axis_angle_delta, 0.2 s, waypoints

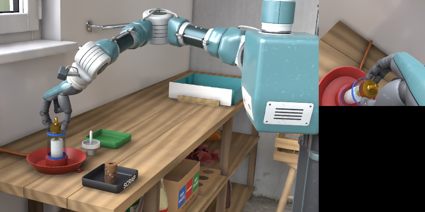R 603 -122 122, 1 0 -100, 91 -42 1, 32, tips 15 24 124, 24 70 126, 5 73 126, -10 41 60, -22 41 54. Base. Camera 305 1106 502, 1 -97 -25, -100 -2 4

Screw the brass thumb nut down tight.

position: 0.0 0.2 0.0; rotation: 0.00 0.00 -1.00 27.0; gripper: 1.7; thumb: 0.3 3.1 -1.1; index: -0.2 -1.6 -0.5; middle: 0.0 -1.8 -0.7; ring: 0.0 0.0 0.0; little: 0.0 0.0 0.1
base: 0.0 0.0 0.0
